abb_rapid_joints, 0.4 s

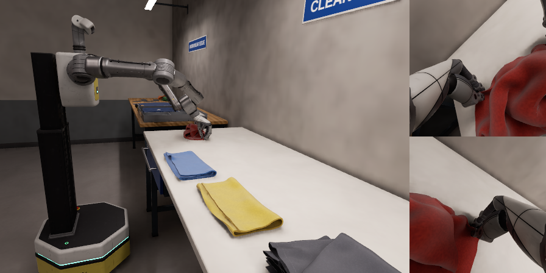R joints 84 39 -102 70 -121 52 -93, 749 -167 838, 0 1 -100, 95 -32 0, 1, tips 16 38 135, 24 55 136, 7 56 136, -11 52 132. L joints 90 26 -123 73 52 -28 93, 792 43 838, 0 1 -100, -98 21 0, 0, tips 16 -37 134, 26 -53 135, 6 -53 136, -11 -51 131. Torso joints 732. Base. Camera 234 -1609 1227, 33 91 -24, 94 -33 3
T_ROB_R: MoveAbsJ [84.1,38.9,-101.7,70.4,-120.6,52.2,-92.7], vmax, fine, tool0;
T_ROB_R: g_MoveTo 1.3;
T_ROB_R: Set_thumb [16.4,38.1,135.1];
T_ROB_R: Set_index [24.2,55.1,136.0];
T_ROB_R: Set_middle [6.9,56.2,136.2];
T_ROB_R: Set_ring [-11.2,51.8,131.6];
T_ROB_L: MoveAbsJ [89.8,26.2,-122.8,73.4,51.6,-28.0,92.7], vmax, fine, tool0;
T_ROB_L: g_MoveTo 0.0;
T_ROB_L: Set_thumb [16.4,-37.4,134.5];
T_ROB_L: Set_index [25.6,-52.5,135.1];
T_ROB_L: Set_middle [6.5,-53.2,136.3];
T_ROB_L: Set_ring [-11.2,-51.1,131.4];
Set_torso [732.5];
Set_base [0.0,0.0,0.0];

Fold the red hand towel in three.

T_ROB_R: MoveAbsJ [84.2,38.9,-101.8,70.7,-120.8,52.5,-92.4], vmax, fine, tool0;
T_ROB_R: g_MoveTo 0.0;
T_ROB_R: Set_thumb [20.1,71.4,120.7];
T_ROB_R: Set_index [20.1,36.0,127.0];
T_ROB_R: Set_middle [5.7,45.1,130.4];
T_ROB_R: Set_ring [-11.2,51.6,131.6];
T_ROB_L: MoveAbsJ [90.0,26.4,-122.6,73.7,51.6,-28.3,92.7], vmax, fine, tool0;
T_ROB_L: Set_thumb [20.2,-69.6,120.7];
T_ROB_L: Set_index [20.6,-37.9,127.5];
T_ROB_L: Set_middle [5.5,-42.6,130.4];
T_ROB_L: Set_ring [-11.3,-51.8,131.4];
